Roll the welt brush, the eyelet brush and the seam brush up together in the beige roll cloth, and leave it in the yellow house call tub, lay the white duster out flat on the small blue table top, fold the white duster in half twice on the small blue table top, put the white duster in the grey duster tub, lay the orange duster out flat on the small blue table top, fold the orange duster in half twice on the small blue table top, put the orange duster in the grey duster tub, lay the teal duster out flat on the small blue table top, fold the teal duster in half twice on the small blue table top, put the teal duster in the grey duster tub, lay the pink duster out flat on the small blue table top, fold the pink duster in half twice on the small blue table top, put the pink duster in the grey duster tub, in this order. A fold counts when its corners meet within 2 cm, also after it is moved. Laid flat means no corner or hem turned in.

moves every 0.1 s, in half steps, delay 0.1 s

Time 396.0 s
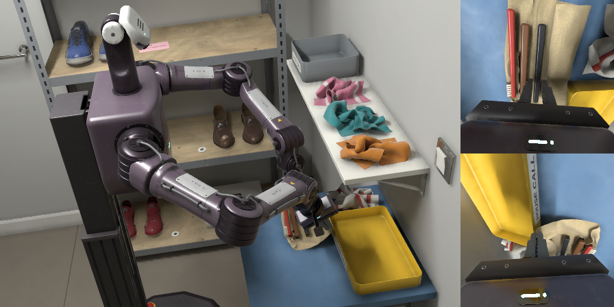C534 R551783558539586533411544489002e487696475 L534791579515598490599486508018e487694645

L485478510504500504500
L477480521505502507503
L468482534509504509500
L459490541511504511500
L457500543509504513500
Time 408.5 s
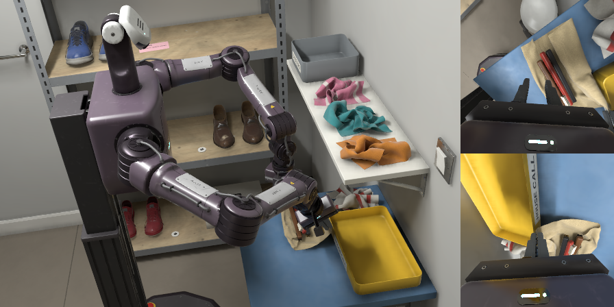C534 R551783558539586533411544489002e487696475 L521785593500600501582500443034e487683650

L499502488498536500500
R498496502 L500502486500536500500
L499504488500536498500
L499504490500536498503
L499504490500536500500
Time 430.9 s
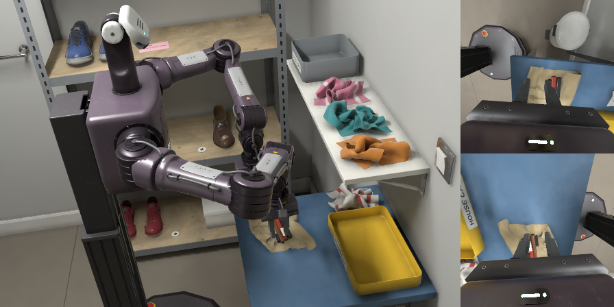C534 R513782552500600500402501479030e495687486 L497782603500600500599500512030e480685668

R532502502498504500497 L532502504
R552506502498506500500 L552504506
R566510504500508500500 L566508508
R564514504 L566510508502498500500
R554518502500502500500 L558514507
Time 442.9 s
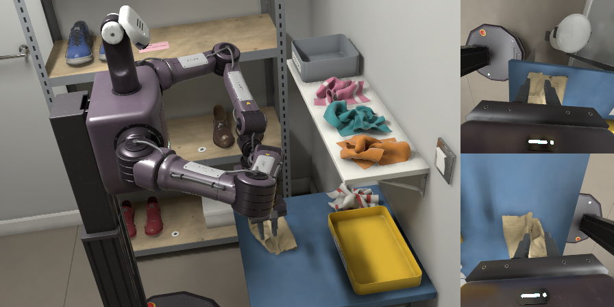C534 R505787557499600499404499471029e496690490 L496788605500600500599500515029e479689670

hold
R498500500
hold
R496506502500498498497 L498504502500502500500
R491516505500496498500 L496514502500506500500
R487524505500494500500 L496522502500510500500
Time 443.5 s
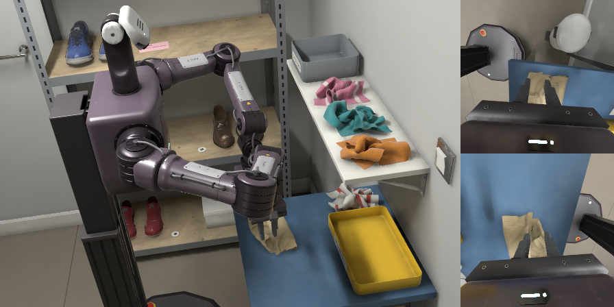C534 R504789557500600500404500471029e496691490 L496789605500600500599500514029e479690669

R489528505 L498526502500508500500
R493526505502498498500 L498526500500504500500
R494524501 L498522500500502500500
R498518500 L498516500
R498512502 L498512500
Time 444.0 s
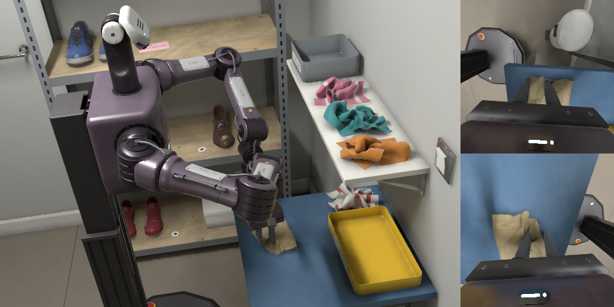C534 R503796558501600500405501468026e496695492 L496796605500600500600500508029e479693668

R498506502 L498508500
R498502500500498500497
hold
hold
hold
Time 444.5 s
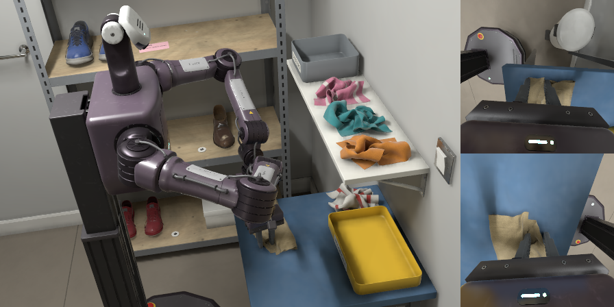C534 R503797558500600500406500467026e496696492 L496797605500600500600500508029e479694668

hold
hold
hold
R498500500500502500500 L494506501500500500497
R498504500 L494510501
L494508503500500500497
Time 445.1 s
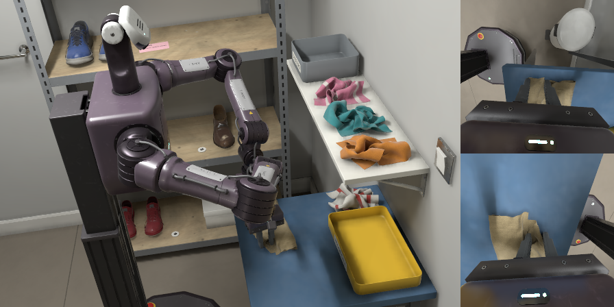C534 R502798558500600500405500468023e496696492 L495798605500600500600500508029e479694668

L498504502
hold
hold
R498498500498500500497 L498500502502500498490
L498500502500500498495
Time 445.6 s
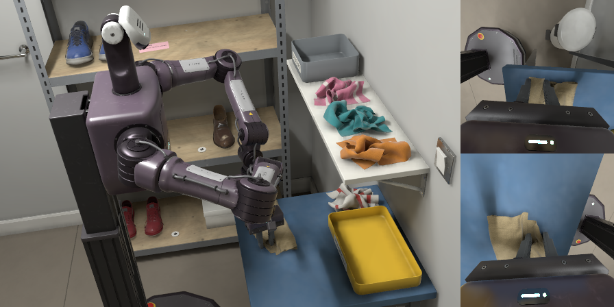C534 R502798558500600500405500468023e496696492 L495798605500600500600500508019e479694668

R500500500 L500500500500500500503
hold
L498500500
hold
R498498500500500500496 L498500500500500500495
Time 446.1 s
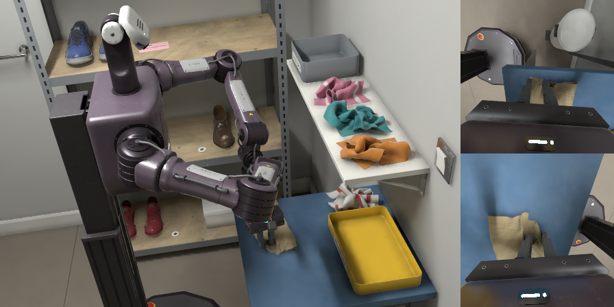C534 R503798558500600499405500468020e497696493 L495798605500600500600500508022e479694668

R500498502 L500500500
R502498502500500500497 L504500500500500498490
R504498502 L506500501500500498490e502496498
R504498502500500500493 L506500501500500500490e505492495
R504500502500500500493 L506500501500500500494
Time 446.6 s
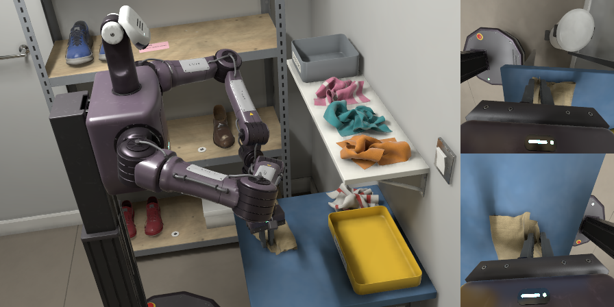C534 R504798559500600499405500468003e497696493 L496798605500600501600500508012e480693667

R504500500500500500495 L506500501500500500494
R504500500 L504500500500500500494
R504500500 L504500500
hold
hold
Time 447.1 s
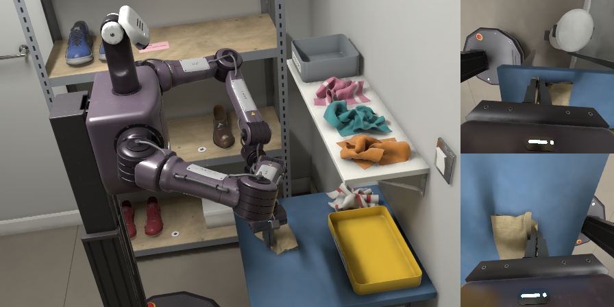C534 R505798559500600499405500468002e497696494 L498798606500600501600500508006e480693667

L500500500
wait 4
R496494498 L494496499
R493490495502500500500 L490490499
R493484493 L492484497498500498500
R493480491 L494480497
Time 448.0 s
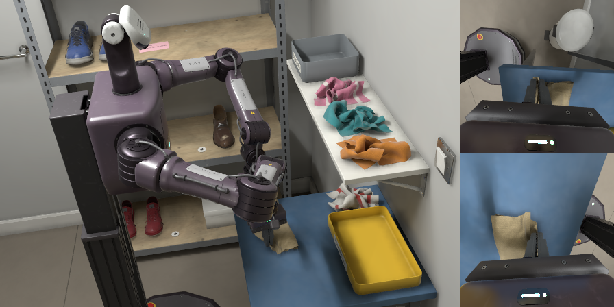C534 R504796558500600500405500468002e496695492 L497796605500600500600500508006e479692668

R499478488500502500500 L498478500500498500500
R505478489500506500500 L502476502500496500500
R509476489500508500500 L506474503500496500500
R509474489500508500500e499480492 L506474501500494500500
R507474489500508500500 L506476501500494500500
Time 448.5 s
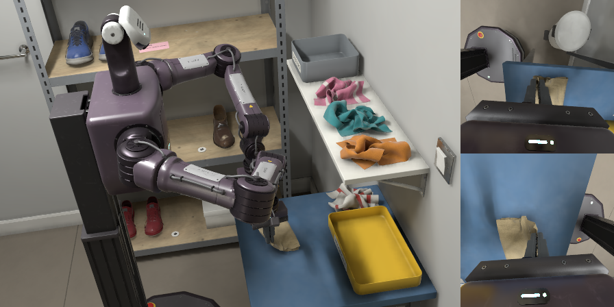C534 R506790555500600501404500473002e495691488 L498790605501600500599499512006e479689669

R507476489500508500500 L506478501500494500500
R507484493500506500500 L504484500
R505490495498504500500 L502490500500498500500
R500494496 L500494500
R498496500500502500500
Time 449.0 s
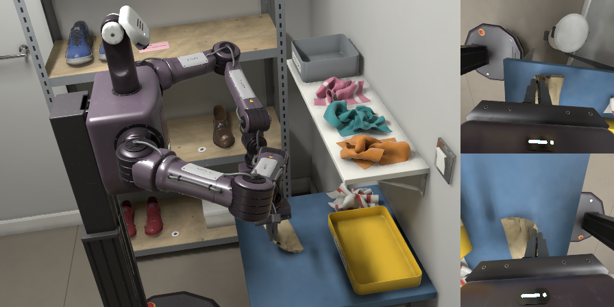C534 R508786553500600500403500478002e495689486 L500786605500600500599500515006e479688670

R498498500
hold
hold
hold
R504500500 L504500502500498500500
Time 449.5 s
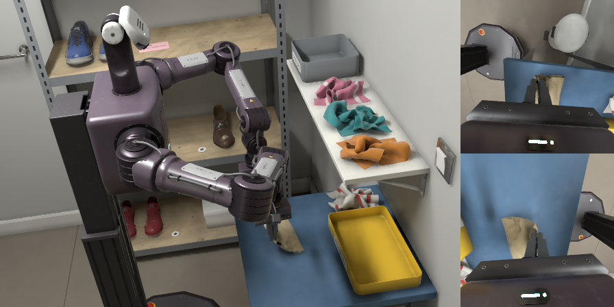C534 R508786553500600500402500478002e495689486 L500786605500600500599500515006e479688670

R510498501 L510500503
R518498502 L516500502500498500500
R526498501498502498500 L522500503500496500500
R528498501 L526502505500496500500
R526498503 L524502505
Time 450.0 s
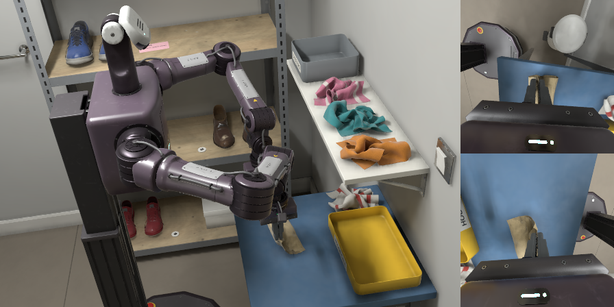C534 R514786553500600500402500479002e495689488 L505787606500600500598500518006e479688669

R522500503 L520504502500498500500
R520504502 L516508502
R518508502 L514512502
R516512502 L514516504
R516514502 L514516504
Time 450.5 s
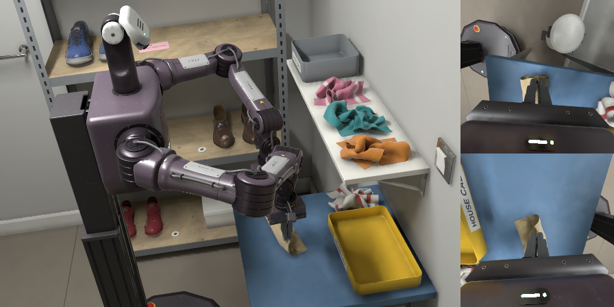C534 R520788554500600500402500479002e497689490 L510790607500600500598500519006e480689667

R514514502 L512516501
R510512501 L508512501
R506508501 L506508501
hold
R498500500 L498500500
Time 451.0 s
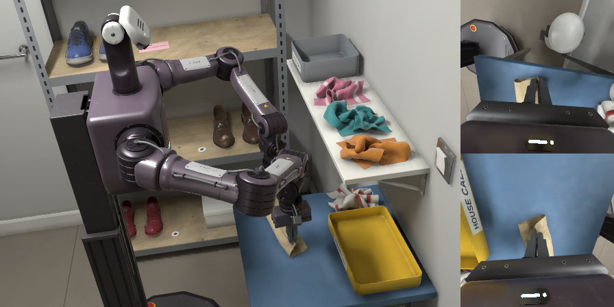C534 R523791554500600500402500479002e497691492 L513793607500600500598500519006e481691665

hold
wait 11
R504500500500500498500 L502500500
R510500499500498496500 L508502501
R516502498500498496500 L512504499
R520504498501498494500 L514504498e508494485
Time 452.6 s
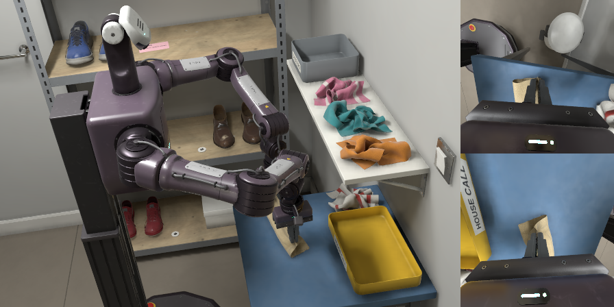C534 R525791554502600500402502478002e497691492 L515794607500600500598500519006e481691664

R520504500501498494500 L514504500e508494485
R518504500500498496500 L512504499e506506487
R514508502 L508506501e506510487
R512510501 L506508501
R510510503 L504508502
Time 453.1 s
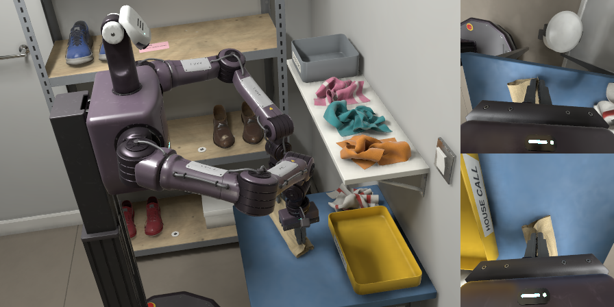C534 R530794554505600500403505477002e498692494 L518795607500600500598500519006e483692661

R510510501 L502508500
R506510501 L502506500
R504506500 L502504500502500500500
R500504500
hold
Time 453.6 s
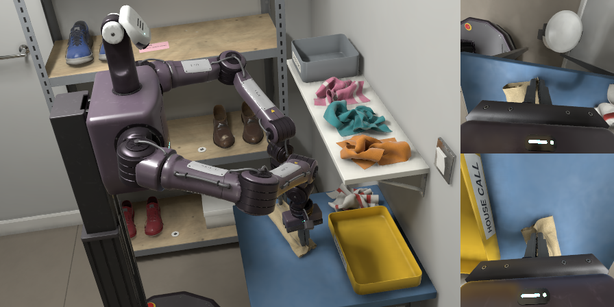C534 R532796555505600501403505477002e498693495 L519797607500600500598500519006e483692660

hold
hold
R500500500500500500510
R502500498500500500507 L500498502500500500503
L502498502
R502500500500498498510 L502500502500500500507
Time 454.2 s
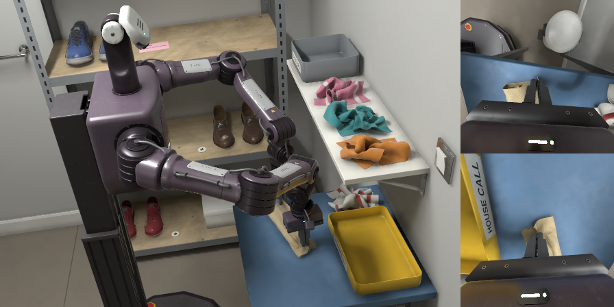C534 R532796554505600501403505477006e498693495 L520797607500600500598500519006e483692660

R504500500 L502500502
R502498502500500500508 L502498500498500498512
hold
R500496500500500500510 L500498502
R500492500 L500494502
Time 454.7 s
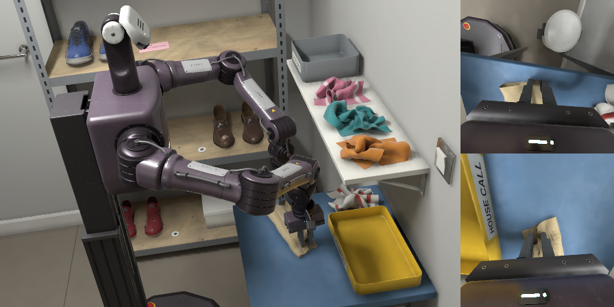C534 R533796555505600501403505476018e498693496 L521797607500600500598500519018e483692661

R498486500 L498488502500500500503
R496480498 L498480502
R496474496498500500507 L496476504500500500505
R496470496 L493474505
R497470494500500500517e500482496 L491472505500498500517
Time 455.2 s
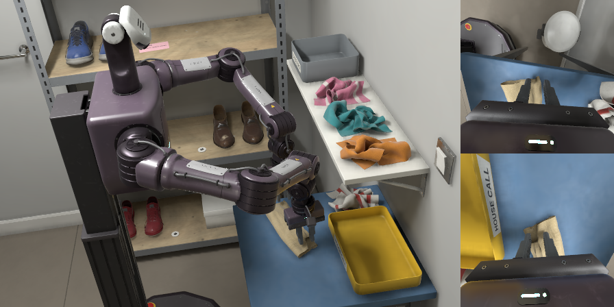C534 R533791554505600500403505476025e498690494 L520792608500600500598500519026e482690663

R492470483500498500500e494478481 L477466503500494500500
R489468473500498500521 L463462504500488500520
R487472470500498500500 L462468501500486500500
R489478477 L468476502502488500500
R493488487500498500500 L482486502
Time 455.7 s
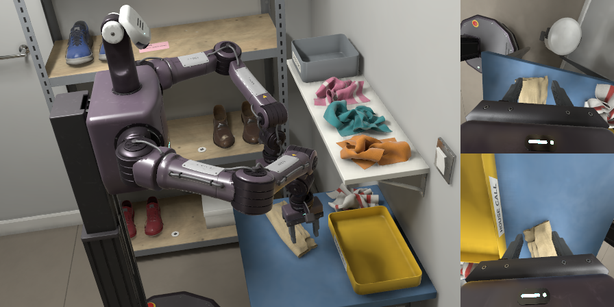C534 R531783548505600501403505475060e495686487 L512784609501600500596499528060e480686668

L494496501
hold
hold
R498502502500496500508 L496502498498498500507
R498504504500492502515 L496504496498496500515
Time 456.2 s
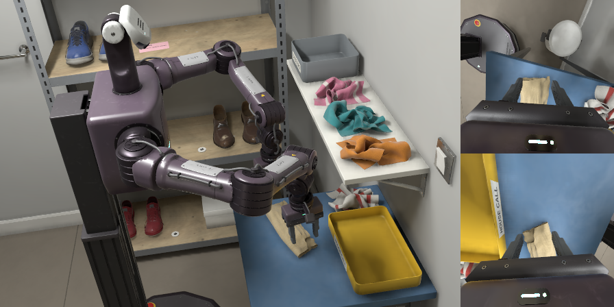C534 R531783547505600501404505473060e495685487 L512784609500600500596500529060e480687668

R499508506498488502500 L499508494500494500500
R501514508498482502523 L501512490500492500523
R503518510500480504500 L501516488500492500500
R501518512500480504511 L499518488500492500508
R501518510500480504500 L497518488500490500500
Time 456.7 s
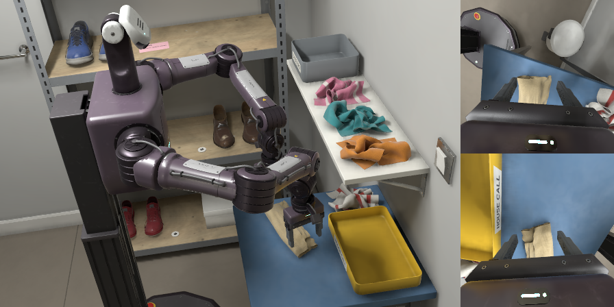C534 R532787550502600500409502458091e497687491 L512788606500600500593500536091e481689666

R501518508500482502505 L499518490500492500505
R499518506500488502500 L499518494500496500500
R498520504 L498518496500498500500
R498520502500498500500 L500518498
R500522500 L498522500
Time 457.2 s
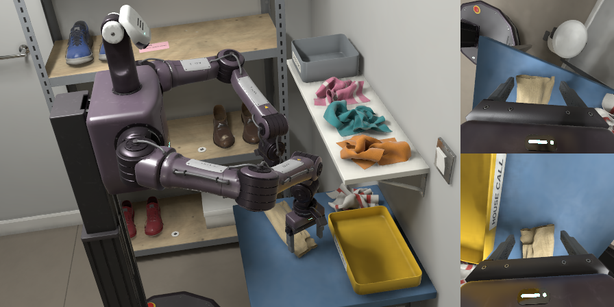C534 R533793551500600500414500449096e498690495 L513793604500600500592500540096e482693663

R498522502 L496522500e503508492
R496520502e504508515 L498520500e505506489
R498516500 L498514500
R500510500 L498510500
hold
